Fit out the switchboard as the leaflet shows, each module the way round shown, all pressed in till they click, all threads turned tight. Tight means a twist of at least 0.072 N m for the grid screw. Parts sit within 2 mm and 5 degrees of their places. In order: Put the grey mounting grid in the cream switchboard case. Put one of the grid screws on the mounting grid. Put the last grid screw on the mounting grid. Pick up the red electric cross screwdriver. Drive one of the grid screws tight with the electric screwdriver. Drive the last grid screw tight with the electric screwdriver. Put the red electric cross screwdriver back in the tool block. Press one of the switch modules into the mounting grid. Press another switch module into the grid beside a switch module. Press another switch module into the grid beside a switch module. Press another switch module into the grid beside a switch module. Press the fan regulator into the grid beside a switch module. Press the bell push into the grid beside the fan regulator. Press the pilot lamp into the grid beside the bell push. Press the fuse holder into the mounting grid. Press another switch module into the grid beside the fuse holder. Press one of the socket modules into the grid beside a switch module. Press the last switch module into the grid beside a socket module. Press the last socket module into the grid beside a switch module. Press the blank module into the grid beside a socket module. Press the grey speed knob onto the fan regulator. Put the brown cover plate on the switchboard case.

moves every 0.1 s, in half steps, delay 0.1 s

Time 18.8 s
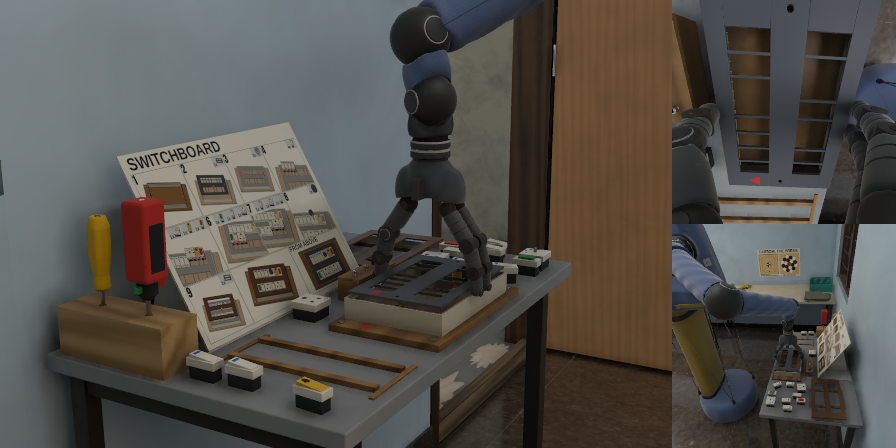C513 R536601586500600500585500448147t500414678i515584679m485584679e615470643

hold
Rt500507502i500494502m500494502
Rt500501500i500500501m500500501
Rt500498500i500502500m500502500
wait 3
R500488498
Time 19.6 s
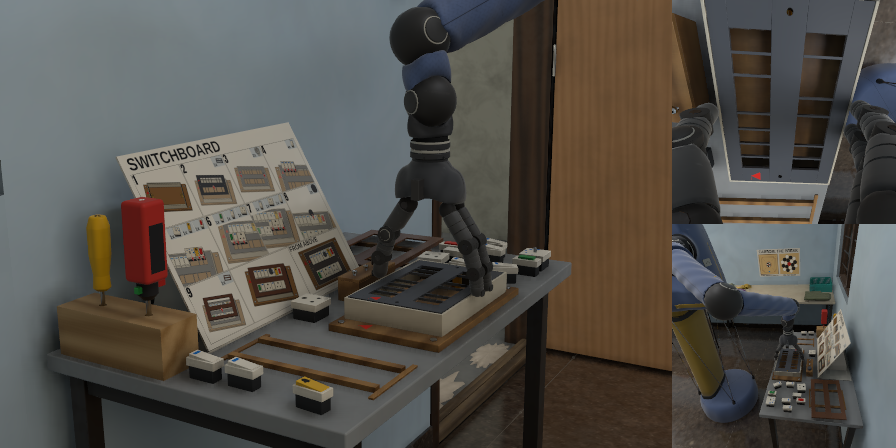C513 R536601586500600500585500448152t500412678i515586679m485586679e615470643

R500472498
R500468498t500499500i500501500m500501500
Rt500498499i500502499m500502499
Rt500498499i500502499
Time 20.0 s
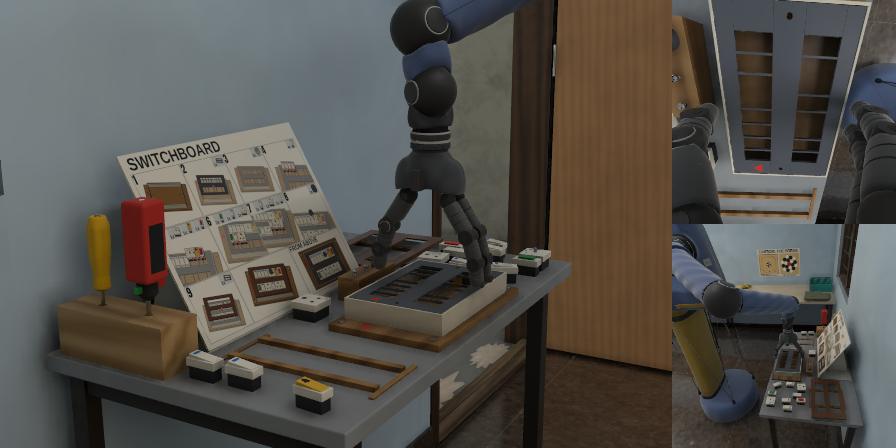C513 R535597586500600500585500448152t500412678i515586679m485586679e616468644

Ri500502499
Rm500501499
R499484498t500508500i500493500m500493500
R494464501t500511500i500489500m500489500
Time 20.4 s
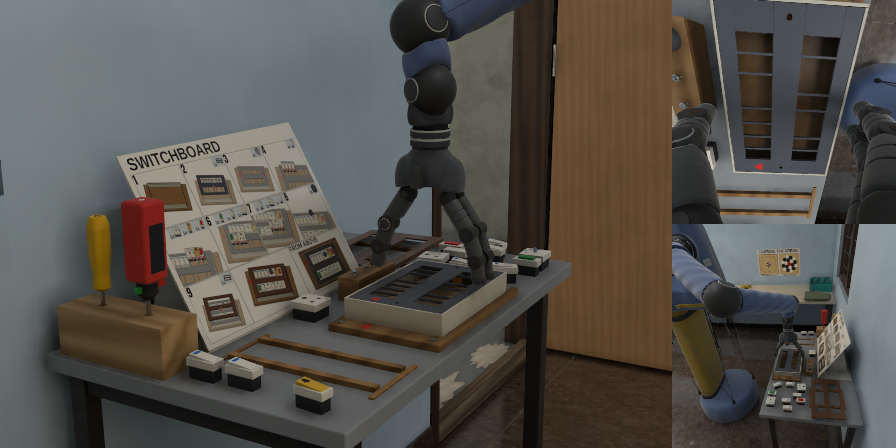C513 R536596586500600500585500448152t500410677i515588678m485588678e616468644

R479452509t500511500i500489500m500489500
R456456522t500509499i500490499m500490499
R435460532t500506499i500490499m500490499
R421464539t500505500i500490500m500489500e456478487
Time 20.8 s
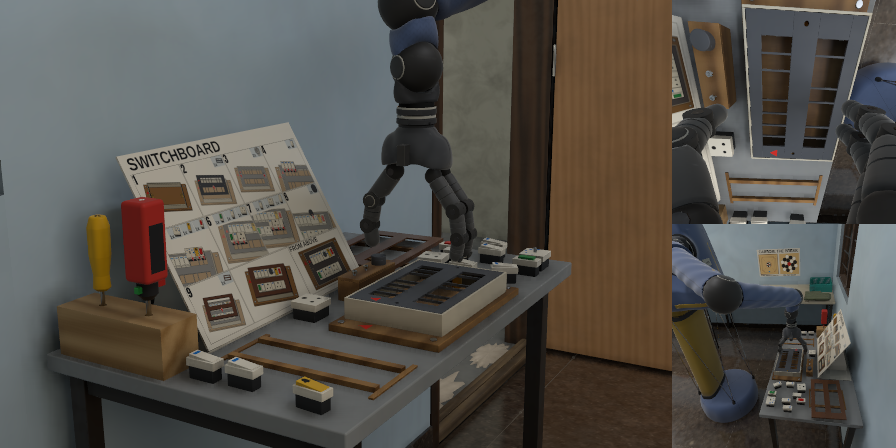C513 R530589589500600500585500448130t500423677i515576679m485575678e614464644

R418466542t500506500i500488500m500488500e450480484
R423468539t500507500i500488500m500487500e458482486
R437482532t500508500i500489500m500488500
R456502522502502500500t500508500i500488500m500488500
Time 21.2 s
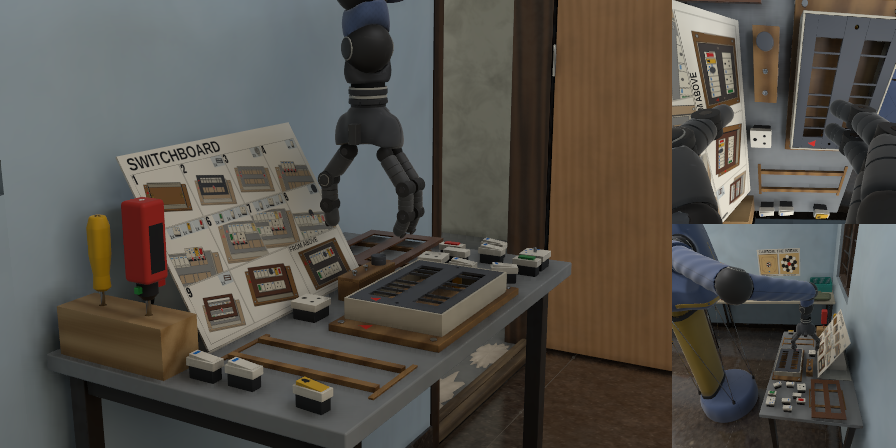C513 R511581599500600499585499448106t500431677i515560678m485559678e605460641

R474528512t500508500i500488500m500488498
R489556504t500509500i500488496m500488494
R498564500t500509500i500488490m500488488
R502554499501500502500t500510500i500488484m500487484
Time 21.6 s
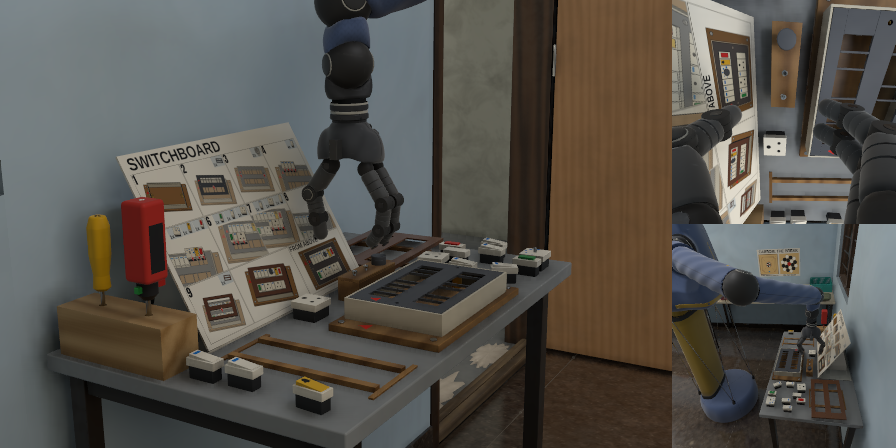C513 R506588602501600500585499447085t500440677i515548678m485546676e599463638

R503532497t500509500i500488486m500489488
R503512497t500511493i500489491m500489493
Rt500512488i500489496m500490498
Rt500512485i500490499m500488500
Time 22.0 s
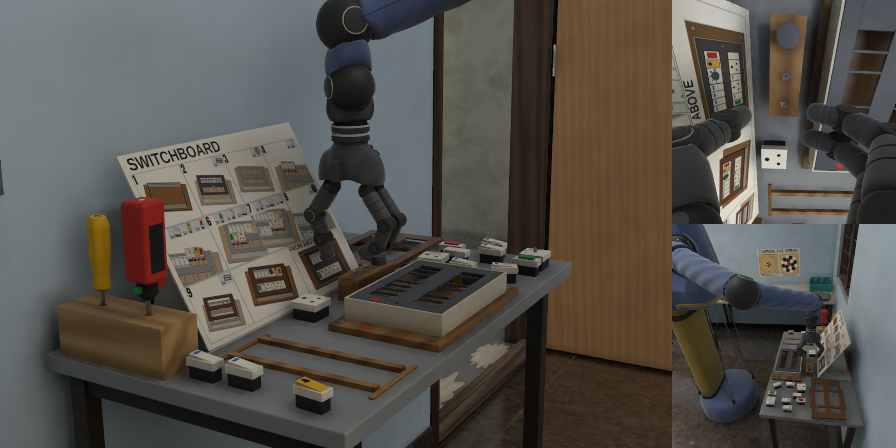C513 R506596602500600500585500447055t500454674i515531661m485530660e598468637

Rt500513488i500495500m500495500
Rt500510493i500495500m500495500
Rt500508497i500495500m500497500
Rt500505499
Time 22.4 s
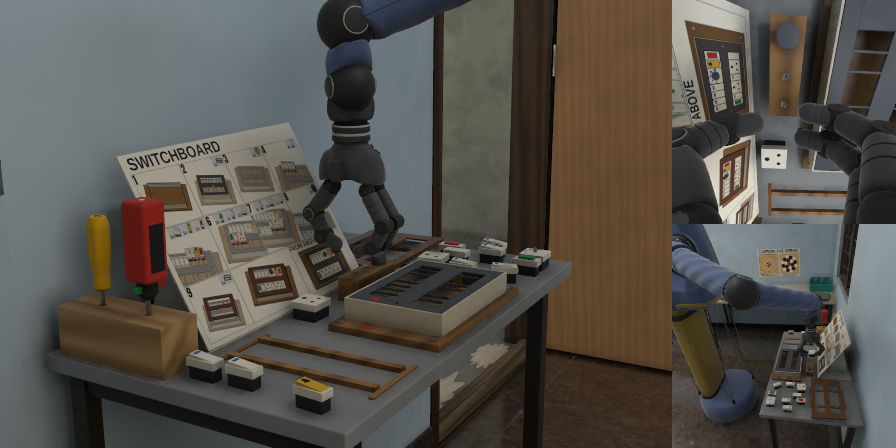C513 R506596602500600500585500447032t500469659i515523660m485522660e599468637

Rt500505500m500498500
Rt500507500
hold
Rt500502500
